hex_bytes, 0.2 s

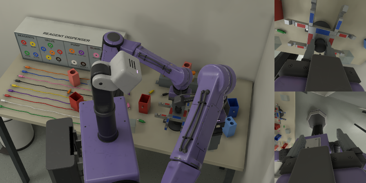R 183 854 648, 0 100 0, 16 0 -99, 94. L 164 1301 1123, 0 100 0, 97 0 -23, 32. Base. Camera 1414, -2 72 69, 100 2 0

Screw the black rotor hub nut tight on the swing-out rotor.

8008008008008008000007FB803800801802D21BE2800800800
